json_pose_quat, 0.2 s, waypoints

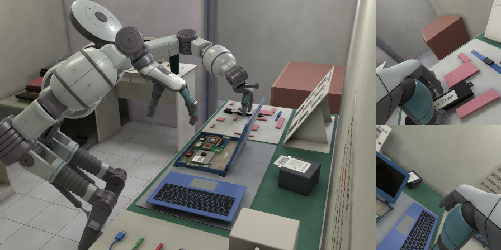R 560 -536 310, 1 0 -100, 97 -25 1, 119, tips 21 -14 152, 30 130 154, 6 130 155. L 833 210 28, 1 4 -100, -30 -95 -4, 39, tips 21 -28 153, 34 -88 155, 9 -88 155. Base. Camera 717 -1581 754, -9 91 -41, 100 10 -1
{"right": {"position": [0.560, -0.536, 0.310], "rotation": [0.003, 0.789, 0.614, 0.001], "gripper": 0.119, "thumb": [0.021, -0.014, 0.152], "index": [0.030, 0.130, 0.154], "middle": [0.006, 0.130, 0.155]}, "left": {"position": [0.833, 0.210, 0.028], "rotation": [0.018, -0.988, 0.151, -0.002], "gripper": 0.039, "thumb": [0.021, -0.028, 0.153], "index": [0.034, -0.088, 0.155], "middle": [0.009, -0.088, 0.155]}, "base": [0.000, 0.000, 0.000]}

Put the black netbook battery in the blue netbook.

{"right": {"position": [0.560, -0.536, 0.311], "rotation": [0.004, 0.789, 0.614, 0.002]}, "left": {"position": [0.834, 0.209, 0.026], "rotation": [0.018, -0.988, 0.152, -0.003], "gripper": 0.040, "thumb": [0.022, -0.028, 0.153]}}
